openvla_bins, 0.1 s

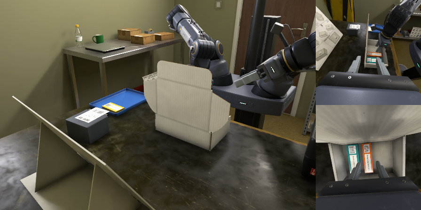R 136 11 952, -13 96 26, -79 -26 56, 45. L 249 -72 718, -65 32 69, 61 -34 72, 46. Base. Camera 515, -1 -91 -42

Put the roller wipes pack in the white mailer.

115 118 136 128 135 131 80 128 128 128 128 128 128 107 128 128 128
